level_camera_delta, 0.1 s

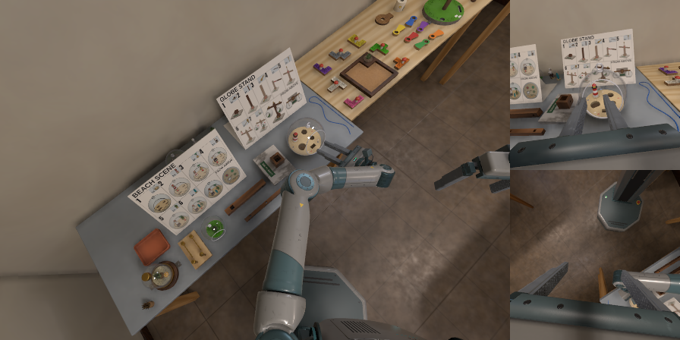R 511 670 198, 0 100 0, -100 0 8, 128. L 208 955 470, -68 35 65, 69 0 72, 40. Base. Camera 1898, -8 93 37, 100 9 0

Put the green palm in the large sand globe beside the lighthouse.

R500500500 L481437495501509502500 B500500500
